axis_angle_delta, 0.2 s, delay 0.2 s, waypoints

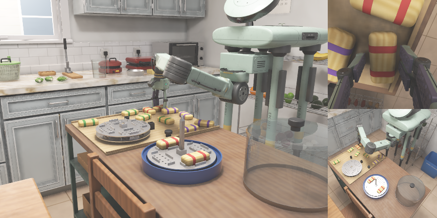R 431 -318 37, 0 0 -100, 26 -96 0, 53. Base. Camera 1238 951 417, -53 -81 -26, -84 55 0

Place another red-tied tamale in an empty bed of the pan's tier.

position: 0.0 0.0 0.0; gripper: 3.6
base: -0.1 0.0 0.0
